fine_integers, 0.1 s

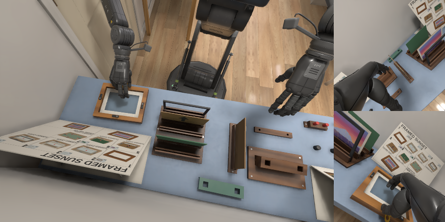R 480 -286 807, 24 6 -97, 95 21 24, 49, tips 15 15 124, 24 78 125, 6 79 125, -10 40 66, -22 39 60. L 398 246 993, 0 0 -100, -100 0 0, 96, tips 15 12 123, 21 -106 124, 4 -106 125, -13 -107 122, -28 -104 102. Base. Camera 735 -5 1446, -33 -12 -94, -35 94 1
47986,-28638,80743,18604,23281,2938,4903,1471,1453,12402,2373,7840,12525,642,7872,12528,-1012,4044,6620,-2165,3871,5990,39827,24585,99263,22211,-22197,-9,9600,1511,1200,12309,2108,-10566,12423,401,-10619,12530,-1250,-10690,12154,-2811,-10438,10221,0,0,0

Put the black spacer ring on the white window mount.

48065,-28606,81955,18612,23303,2811,4934,1484,1435,12401,2371,7860,12527,636,7840,12523,-1016,4045,6569,-2141,3863,5992,39836,24590,99258,22210,-22197,-14,9600,1511,1200,12309,2108,-10566,12423,401,-10619,12530,-1250,-10690,12154,-2811,-10438,10221,2,8,2
